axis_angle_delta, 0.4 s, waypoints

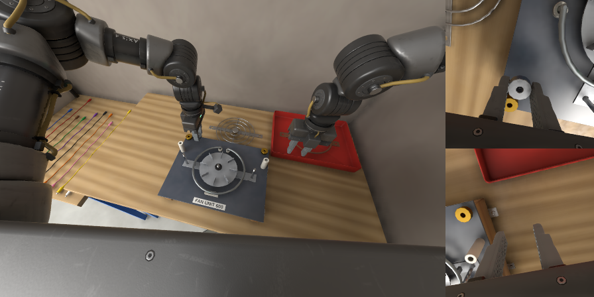R 420 -235 161, 0 0 -100, -18 -98 0, 36. L 509 124 118, 0 0 -100, -99 15 0, 28. Base. Head 3 55. Camera 123 4 582, 57 3 -82, 5 -100 0

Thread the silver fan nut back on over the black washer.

right position: 0.0 0.0 0.0; rotation: -0.25 -0.08 -0.97 0.3
left position: -7.0 -4.8 2.7; rotation: 0.00 0.01 1.00 25.8; gripper: 2.4
base: 0.0 0.0 0.0
